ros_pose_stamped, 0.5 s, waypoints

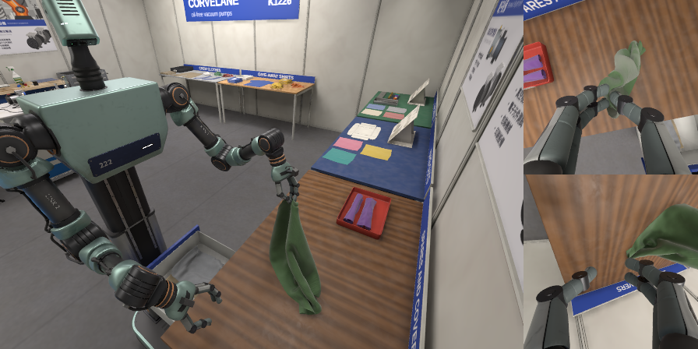R 528 -103 1033, 36 46 -81, -25 88 39, 40, tips 0 -29 146, 12 28 147, -12 28 147. L 542 328 1154, 37 0 -93, -25 -96 -11, 0, tips 0 7 147, 12 -9 147, -12 -9 148. Base. Camera 852 -301 1716, -48 69 -55, 82 57 -2
right_pose: {position: {x: 0.5283, y: -0.1034, z: 1.0329}, orientation: {x: -0.083, y: 0.948, z: 0.226, w: 0.210}}
right_gripper: {position: 0.0397}
right_thumb: {thumb_x: 0.0000, thumb_y: -0.0288, thumb_z: 0.1458}
right_index: {index_x: 0.0115, index_y: 0.0283, index_z: 0.1469}
right_middle: {middle_x: -0.0115, middle_y: 0.0276, middle_z: 0.1466}
left_pose: {position: {x: 0.5415, y: 0.3277, z: 1.1540}, orientation: {x: -0.972, y: 0.136, z: -0.189, w: 0.028}}
left_gripper: {position: 0.0000}
left_thumb: {thumb_x: 0.0000, thumb_y: 0.0073, thumb_z: 0.1468}
left_index: {index_x: 0.0115, index_y: -0.0088, index_z: 0.1474}
left_middle: {middle_x: -0.0115, middle_y: -0.0086, middle_z: 0.1477}
base: {forward: 0.0000, left: 0.0000, turn_left: 0.000}

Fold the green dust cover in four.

right_pose: {position: {x: 0.5284, y: -0.1034, z: 1.0329}, orientation: {x: -0.083, y: 0.948, z: 0.226, w: 0.210}}
right_gripper: {position: 0.0396}
right_thumb: {thumb_x: 0.0000, thumb_y: -0.0289, thumb_z: 0.1457}
right_index: {index_x: 0.0115, index_y: 0.0284, index_z: 0.1469}
right_middle: {middle_x: -0.0115, middle_y: 0.0277, middle_z: 0.1466}
left_pose: {position: {x: 0.5415, y: 0.3277, z: 1.1542}, orientation: {x: -0.972, y: 0.136, z: -0.189, w: 0.028}}
left_thumb: {thumb_x: 0.0000, thumb_y: -0.0227, thumb_z: 0.1288}
left_index: {index_x: 0.0115, index_y: 0.0141, index_z: 0.1356}
left_middle: {middle_x: -0.0115, middle_y: 0.0149, middle_z: 0.1356}
